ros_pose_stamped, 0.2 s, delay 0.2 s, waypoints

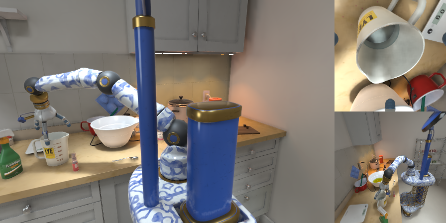R 470 496 178, 34 -4 -94, 93 -11 35, 142, tips 0 -82 146, 71 41 147, -71 41 146. Base. Camera -542 294 497, 89 -38 -25, -39 -92 -1
pose: {position: {x: 0.4698, y: 0.4956, z: 0.1778}, orientation: {x: 0.735, y: 0.654, z: 0.115, w: 0.133}}
gripper: {position: 0.1421}
thumb: {thumb_x: 0.0000, thumb_y: -0.0817, thumb_z: 0.1464}
index: {index_x: 0.0710, index_y: 0.0409, index_z: 0.1465}
middle: {middle_x: -0.0709, middle_y: 0.0409, middle_z: 0.1464}
base: {forward: 0.0000, left: 0.0000, turn_left: 0.000}

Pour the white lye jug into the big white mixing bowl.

pose: {position: {x: 0.4815, y: 0.4944, z: 0.1470}, orientation: {x: 0.732, y: 0.659, z: 0.115, w: 0.129}}
thumb: {thumb_x: 0.0000, thumb_y: -0.0827, thumb_z: 0.1464}
index: {index_x: 0.0711, index_y: 0.0405, index_z: 0.1464}
middle: {middle_x: -0.0712, middle_y: 0.0405, middle_z: 0.1462}
base: {forward: 0.0000, left: 0.0001, turn_left: 0.000}
